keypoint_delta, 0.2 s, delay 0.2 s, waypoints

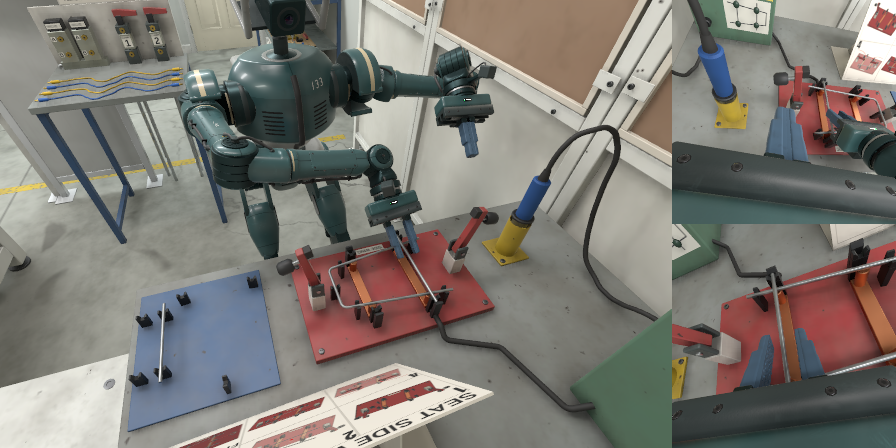R 157 561 487, 32 62 -72, -94 14 -30, 26. L 293 400 630, 13 57 -81, -99 0 -15, 0. Base. Camera 635, 0 70 71, 100 0 0

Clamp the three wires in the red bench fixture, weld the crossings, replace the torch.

R429463497498502500498500499 L500499499496500499504500501 B499500500
